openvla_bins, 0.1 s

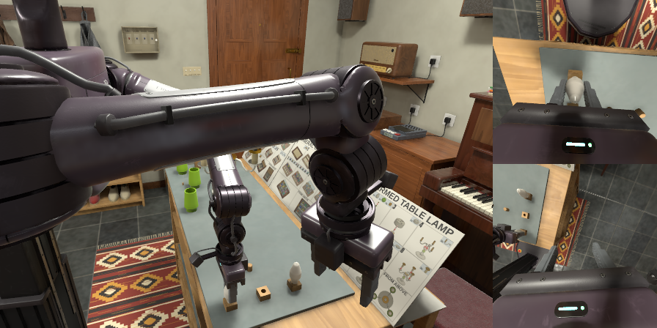R 144 176 453, 14 83 53, 67 31 -67, 68. L -44 346 810, -1 91 41, -34 -39 86, 33. Base. Camera 714, 1 -91 -41

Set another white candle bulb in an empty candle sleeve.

128 128 128 128 128 128 158 128 126 128 128 128 128 0 128 128 128
